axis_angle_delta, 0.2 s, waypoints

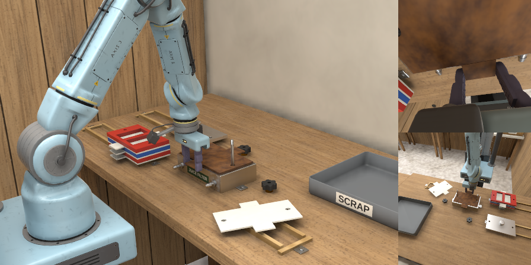R 445 81 56, 0 0 -100, 1 -100 0, 43. Base. Camera -273 -1059 634, 52 78 -35, 82 -57 -5

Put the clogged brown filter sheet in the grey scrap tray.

position: 0.0 0.0 0.0; rotation: 0.16 -0.07 -0.99 0.4; gripper: 3.4
